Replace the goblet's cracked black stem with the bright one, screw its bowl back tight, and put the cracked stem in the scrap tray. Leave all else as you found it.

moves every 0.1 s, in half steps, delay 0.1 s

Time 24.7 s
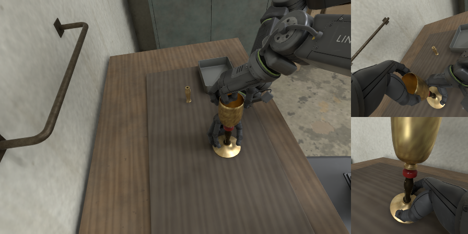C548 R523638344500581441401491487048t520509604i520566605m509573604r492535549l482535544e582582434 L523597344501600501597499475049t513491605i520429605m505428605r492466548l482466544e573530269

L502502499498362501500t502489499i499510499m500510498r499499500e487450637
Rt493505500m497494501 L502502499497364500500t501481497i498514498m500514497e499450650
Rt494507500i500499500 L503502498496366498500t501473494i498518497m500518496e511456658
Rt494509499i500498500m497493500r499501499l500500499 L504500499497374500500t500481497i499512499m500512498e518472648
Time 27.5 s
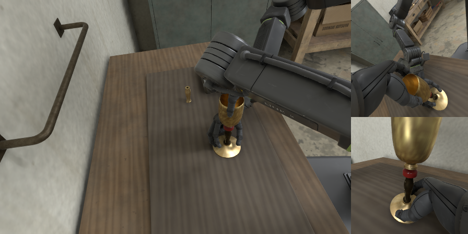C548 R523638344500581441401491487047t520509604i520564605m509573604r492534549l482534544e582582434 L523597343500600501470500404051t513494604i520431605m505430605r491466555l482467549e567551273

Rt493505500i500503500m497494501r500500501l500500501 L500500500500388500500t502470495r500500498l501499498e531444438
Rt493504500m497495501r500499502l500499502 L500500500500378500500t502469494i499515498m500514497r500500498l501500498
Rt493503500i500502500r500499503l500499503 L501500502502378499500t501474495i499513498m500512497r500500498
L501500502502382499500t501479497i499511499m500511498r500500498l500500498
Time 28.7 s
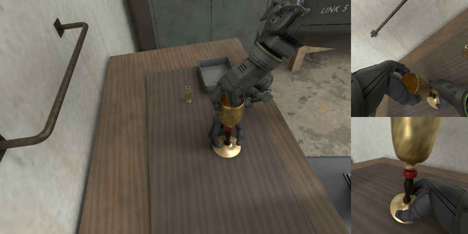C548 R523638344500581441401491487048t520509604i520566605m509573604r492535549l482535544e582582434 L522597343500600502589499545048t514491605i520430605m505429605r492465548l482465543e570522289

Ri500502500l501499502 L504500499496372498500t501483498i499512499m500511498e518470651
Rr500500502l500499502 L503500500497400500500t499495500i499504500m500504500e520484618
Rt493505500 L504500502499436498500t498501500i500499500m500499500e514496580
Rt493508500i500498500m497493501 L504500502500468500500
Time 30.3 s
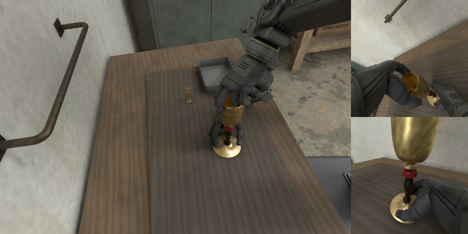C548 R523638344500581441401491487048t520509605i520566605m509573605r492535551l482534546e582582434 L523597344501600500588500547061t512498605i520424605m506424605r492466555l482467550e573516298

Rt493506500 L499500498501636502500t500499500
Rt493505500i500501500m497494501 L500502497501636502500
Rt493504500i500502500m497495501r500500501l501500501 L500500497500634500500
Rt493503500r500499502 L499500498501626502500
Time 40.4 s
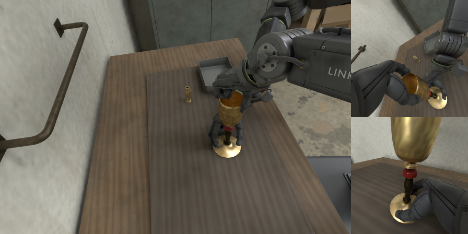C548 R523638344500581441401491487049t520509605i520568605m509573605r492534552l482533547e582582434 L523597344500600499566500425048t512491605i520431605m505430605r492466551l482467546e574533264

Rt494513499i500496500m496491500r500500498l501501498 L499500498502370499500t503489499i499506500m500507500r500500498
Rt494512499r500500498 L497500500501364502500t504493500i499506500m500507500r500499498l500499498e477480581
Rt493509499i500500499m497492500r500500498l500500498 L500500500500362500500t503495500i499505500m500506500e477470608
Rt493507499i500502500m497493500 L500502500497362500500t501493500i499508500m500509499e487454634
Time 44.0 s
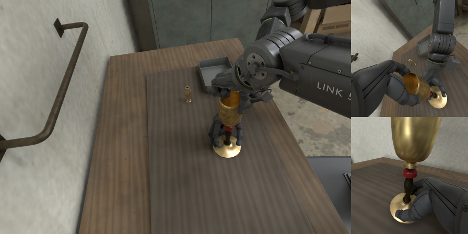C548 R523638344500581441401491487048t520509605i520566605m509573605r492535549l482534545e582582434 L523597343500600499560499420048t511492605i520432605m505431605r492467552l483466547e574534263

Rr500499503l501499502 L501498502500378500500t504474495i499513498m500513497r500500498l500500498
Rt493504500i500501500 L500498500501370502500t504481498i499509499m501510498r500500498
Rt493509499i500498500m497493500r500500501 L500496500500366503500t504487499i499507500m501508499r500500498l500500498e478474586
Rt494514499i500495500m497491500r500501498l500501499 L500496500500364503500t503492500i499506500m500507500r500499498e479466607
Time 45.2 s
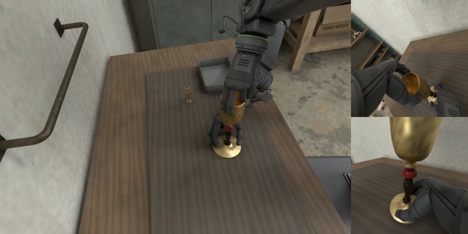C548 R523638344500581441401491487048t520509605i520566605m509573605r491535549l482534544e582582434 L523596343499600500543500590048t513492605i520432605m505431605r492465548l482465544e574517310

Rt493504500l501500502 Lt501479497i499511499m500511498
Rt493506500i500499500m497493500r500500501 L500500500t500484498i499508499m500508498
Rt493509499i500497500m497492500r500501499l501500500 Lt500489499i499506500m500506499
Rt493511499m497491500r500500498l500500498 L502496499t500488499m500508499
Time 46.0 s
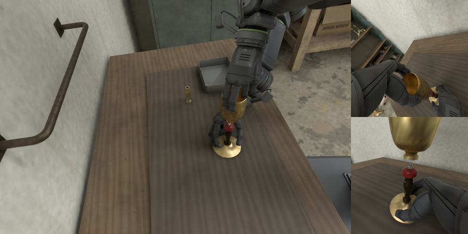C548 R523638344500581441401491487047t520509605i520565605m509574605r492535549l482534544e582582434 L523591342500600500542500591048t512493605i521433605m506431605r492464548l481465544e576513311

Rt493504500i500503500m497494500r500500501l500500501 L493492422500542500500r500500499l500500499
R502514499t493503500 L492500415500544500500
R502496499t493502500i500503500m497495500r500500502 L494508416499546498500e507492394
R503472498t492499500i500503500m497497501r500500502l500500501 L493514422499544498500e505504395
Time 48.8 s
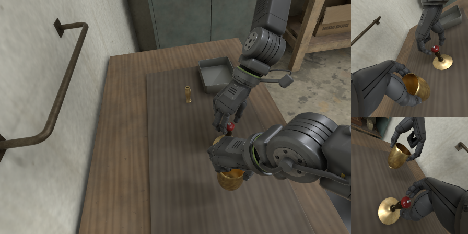C548 R523617343500600500419500441035t513516604i520563605m506563605r492534556l482533550e572541419 L517609307501600501570500429048t512493604i520433605m505432605r492464547l481465543e586543243

L498516491500546503500
L500516493498544501500
L501510494500530500500
L502504499
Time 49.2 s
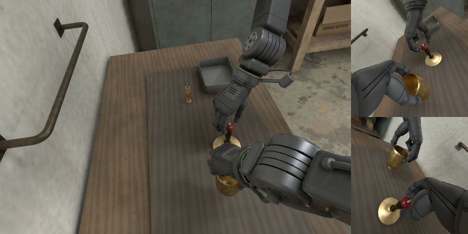C548 R523617343500600500419500441035t513516604i520563605m506563605r492534556l482533550e572541419 L517612305500600500551500414048t512493604i520432605m505432605r492464547l481465543e586548243

hold
hold
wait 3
R504500502 L504498505
hold
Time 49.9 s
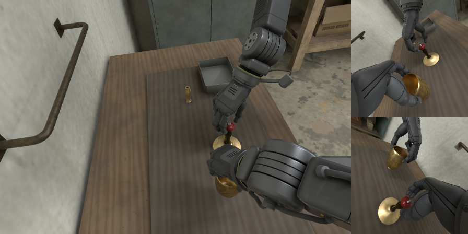C548 R523617343500600500419500441035t513516604i520563605m506563605r492534556l482533550e572541419 L516613305500600501548501413048t512493604i520432605m505432605r492464547l481465543e585550243

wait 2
R502500503
Rt500502500i500498500m500498500
Rt500508500i500492500m500492500
Rt500511500i500488500m500488500
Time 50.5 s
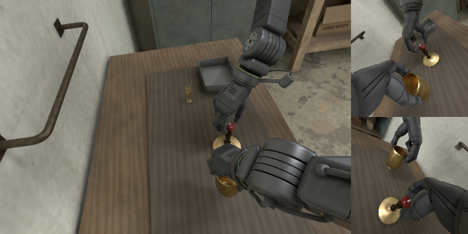C548 R523617343500600500419500441033t513517604i520562605m506562605r492534556l482533550e572541419 L517613306500600501548501413048t512493604i520432605m505432605r492464547l481465543e585550243

Rt500501500i500498500m500499500
Rt500503499i499500499m500500499r500500499l500500499
Rt501509498i499498499m499498498r500500497l501500498
Rt501512497i499495499m499495498
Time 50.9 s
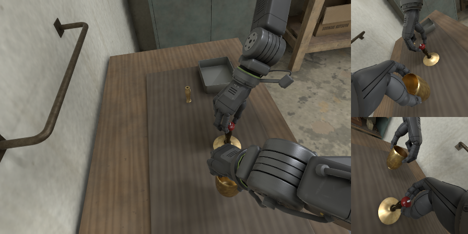C548 R523617343500600500419500441023t513522604i520558605m506558605r492534555l482533550e572541419 L517613306500600501548501413048t512493604i520432605m505432605r492464547l481465543e585550243

Rl501500498
R501498502t501512497i499492498m500492498r500500498l501500498
Rt500507499i500494499m500494499r500500498
Rr500500498l500500498
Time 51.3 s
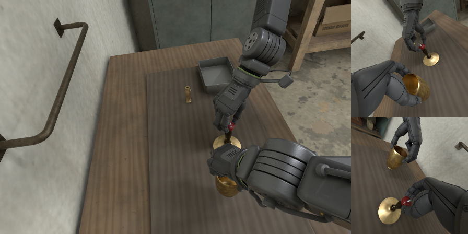C548 R523617343500600500419500441021t513523604i520556605m505557605r492534552l483533547e572541419 L517613306500600501548501413048t512493604i520432605m505432605r492464547l481465543e585550243

Rt500508498r500500498l500500498
R504496502i499496499m500496499r500500498l500500498
R504480502
R502460503r500501498l500501498
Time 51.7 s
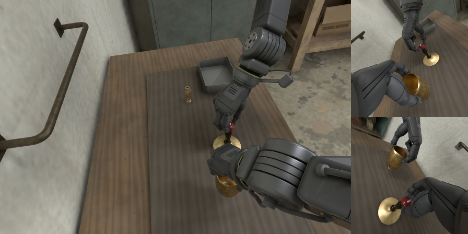C548 R523616343500600500419500441021t512523604i520556605m505557605r492534550l483533545e572540419 L517613306500600501548501413048t512493604i520432605m505432605r492464547l481465543e585550243

R505446509
R510448523e514462522
R519470551t500510498i500495499m500495498r499501499l500501499
R528496579t501512496i499494498m500494497
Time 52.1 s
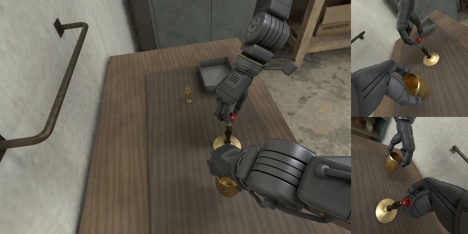C548 R524608347500600500419500441021t512523604i520556605m505557605r492535548l482534543e574534423 L517613305500600501548501413048t512493604i520432605m505432605r492464547l481465543e585550243

R535518602t501513496i499493498m500493497
R539534606i499494498r500501499l500501500
R535560594
R529582574
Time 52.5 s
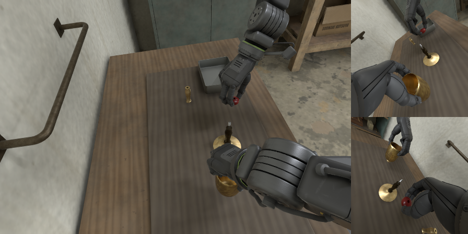C548 R530614364499600500419499441020t512523604i520556605m505556605r491536547l482535543e580537439 L517613306500600501548501412048t512493604i520432605m505432605r492464547l481465543e585550243

R517602545
R510606523
R505594506
R504574502
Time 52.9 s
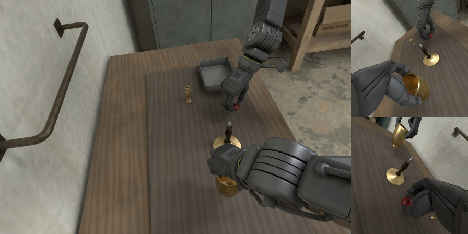C548 R532632370500600500419500441020t512523604i520556605m505556605r491536547l482535543e580550442 L516613306500600501548500413048t512493604i520432605m505432605r492464547l481465543e585550243

R503548500500500500500 L503496500
R503528500t501510498i500496499m500495499
Rt500503500i500498500m500498500
Rt500499500i500501500m500501500
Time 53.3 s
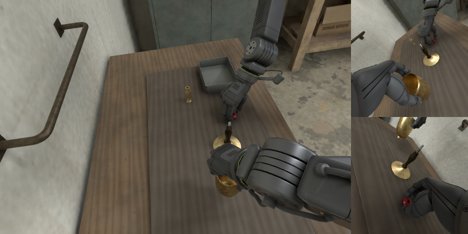C548 R532639370500600500419500441021t512523604i520556605m505557605r491536547l482535543e580555441 L517613306500600501548501413048t512493604i520432605m505432605r492464547l481465543e585550243

R503500500t500499500i500501500
Rt500499500i500502500m500502500
Rt500498500i500503500m500503500
Rt500497500
Rr500499501l500499501
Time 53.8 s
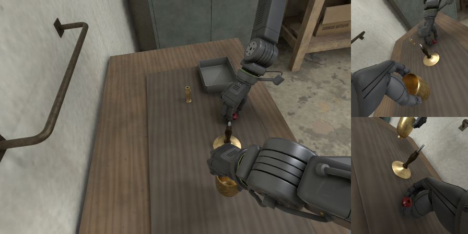C548 R532639370500600500419500441025t512521604i520558605m505559605r491536547l482535543e580555441 L517613306500600501548500413048t512493604i520432605m505432605r492464547l481465543e585550243

Ri500501500m500501500l500500502
Rt501498500i500501500r500498505l500499503
Ri500501500r500499504l501498504
Rl501498504
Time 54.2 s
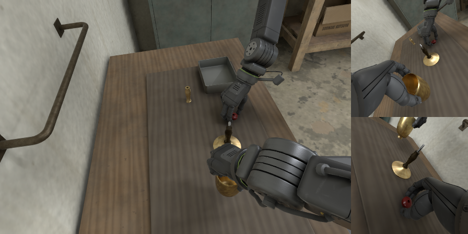C548 R532639370500600500419500441030t512518604i520560605m505561605r492534550l481534545e580555441 L517613306500600501548501413048t512493604i520432605m505432605r492464547l481465543e585550243

Rr500500502l500500502
Rl500500501
Rr500500502l500500501
hold
R501494502i500501500m500501500r500500502l500500501 Lt501471495i499514498
R503476500
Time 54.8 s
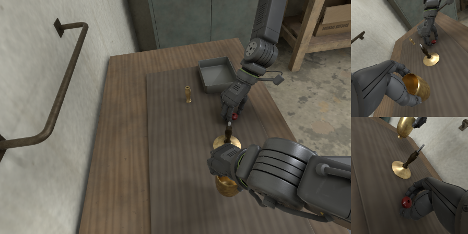C548 R532639370500600500419500441031t513517604i520561605m505561605r492534554l482533549e580555441 L517613306500600501548501413048t512493604i520433605m505432605r492464547l481465543e585550243

R503452500t500499500i500501500m500501500l501500501
R502420499r500500501e504434502
R500396497t500498500i500501500m500501500
R495382484
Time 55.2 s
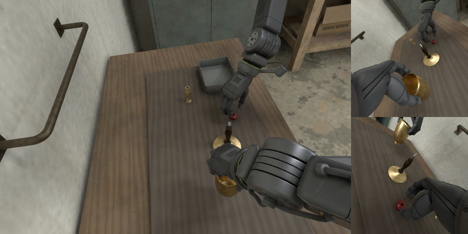C548 R532629370500600500419500441033t513517604i520562605m505562605r492534555l482533550e580550442 L517613306500600501548500413048t512493604i520433605m505432605r492464547l481465543e585550243

R490386465i500501500
R480406435
R472432411
R465460396
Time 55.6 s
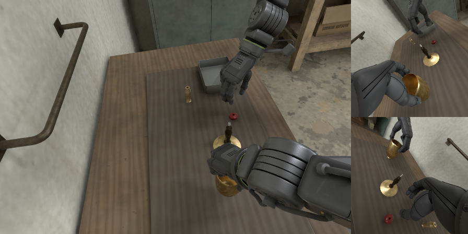C548 R530611362500600500419500441035t513515604i520563605m505563605r492534556l482533550e580535439 L517613306500600501548500413048t512493604i520433605m505432605r492464547l481465543e585550243

R465482396t500501500m500499500e463498402
R475506418i500499500
R484520447
R493520475 Lt503471495
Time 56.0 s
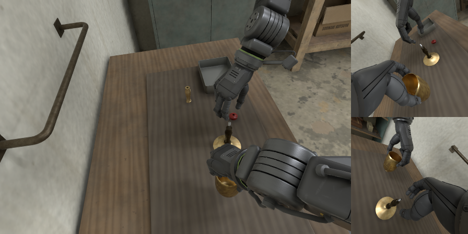C548 R524608345501600501419501441034t513516604i520563605m505562605r492534556l482533550e574533422 L516613305500600501548501413048t511493604i520433605m505432605r492464547l481465543e585550243

hold
hold
hold
hold
R504516502t500503500i500499500m500499500
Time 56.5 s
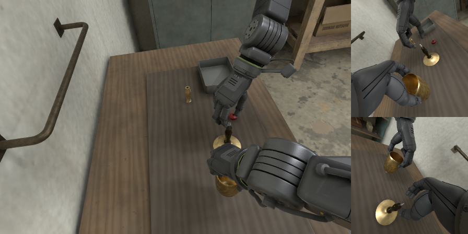C548 R523610343500600500419500441033t513516604i520562605m505562605r492534556l482533550e573536419 L517613306500600501548501412048t512493604i520433605m505432605r492464547l481465543e585550243

R504536502t500508499i500497500m500496499r500500498l500500499
R505552504t500501500i500499500m500499500r500499500l500499500
R505556504498500501500t500506499i500497499m500496499r500500499l500500499
R505550504t500499500i500499500m500499500r500500501l500500501
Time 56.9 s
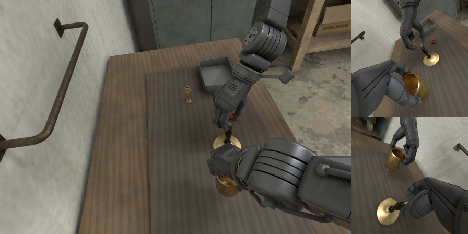C548 R523617343500600500419500441027t513520604i520560605m505560605r492533555l482533550e572541418 L517613305500600501548501413048t512493604i520433605m505432605r492464547l481465543e585550243

R504542502t500504500i500498500m500498500l500501500
R502526503t501509498i499495500m500496499r500500498l500500498
R501510502t500498501i500500501m500501501r500500501l500500501
Rr500500501l500500501
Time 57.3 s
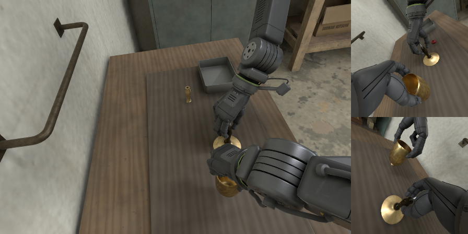C548 R523624343500600500419500441020t513525604i520558605m505557605r492534555l482533549e571544418 L517613306500600501548501413048t512493604i520433605m505432605r492464547l481465543e585550243

Rt499498501i500499500m500499501 Lt504471495
Rt500504500i500494500m500495500
Rm500494500
Rt500505500i500494500m500494500
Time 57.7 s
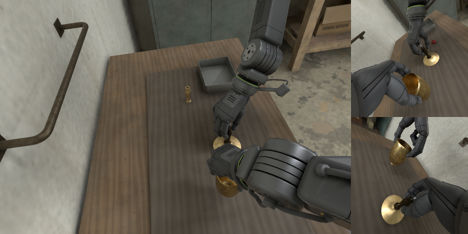C548 R523624343500600500419500441020t513523604i520556606m505556605r492534556l482533550e571545418 L517613305500600501548501413048t513493605i520433605m505432605r492464547l481465543e585550243

Rt500504500i500493500m500494500 Lt502470494m500514497
Rt500504499i500497499m500498499r500500499
Rt501511496i499494497m500495497r500500498l500500498
Rt502517493i498492496m499492495r500500497
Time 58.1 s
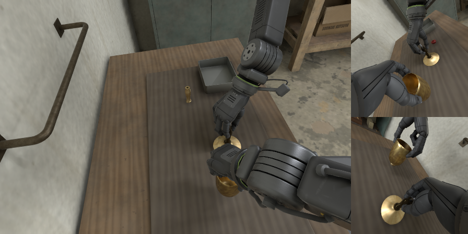C548 R523624343500600500419500441013t513526605i520551606m505552606r492534556l482533550e571545418 L517613305500600501548501413048t514493605i520433605m505432605r492464547l481465543e585550243

Rt502517494l501500498 Lt501471495
Rt501517494i498491497m500491496r500500498l501501498
Rr500500498 Lt501473495i498513498m500514497
Rm500492497r500500498l500500498
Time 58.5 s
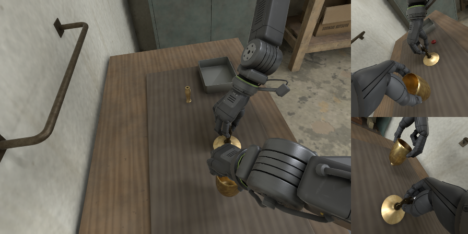C548 R523624343500600500419500441011t513527604i520551605m505552605r492534552l482534547e571545418 L517613305500600501548501413048t513493605i520432605m505432605r492464547l481465543e585550243

Rr500500498l500500498 Lt501475496i498512498m500513497
hold
R502494503r500500498l500500498
R502476503 Lt501474496
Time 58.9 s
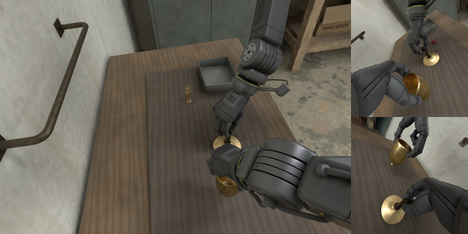C548 R523624343500600500419500441011t513528604i520551605m505552605r492534550l482534545e571545418 L517613305500600501548501413048t513493605i520432605m505432605r492464547l481465543e585550243

R504454502 Li499513498
R504436502r500501498l500501499
R504426502 Lt501473495
R501422502 Lt501472495m500514497
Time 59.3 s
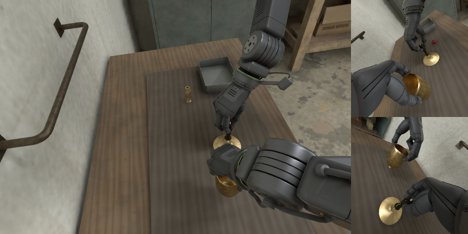C548 R523618343500600500419499441011t513528604i520551605m505552605r492534549l482534544e572541419 L516613305500600501548501413048t513493605i520433605m505432605r492464547l481465543e585550243

R502418503e514450505
R502416509e516450508 Li498514498
R501422522500502500500r500501499l500501499 Lt502472495
R496454556500506500500
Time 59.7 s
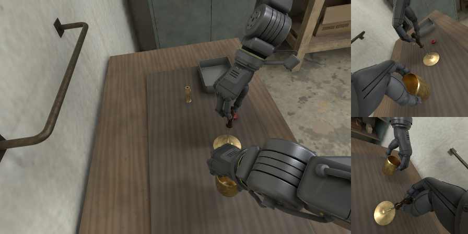C548 R523602344500600500419499441011t513528604i520551605m505552605r492535547l482535543e575530422 L517613305500600501548501413048t512493604i520433605m506431605r492464547l481465543e585550243

R490492591500510500500
R485520615500514500500
R484530623500514500500
R486532622500514500500
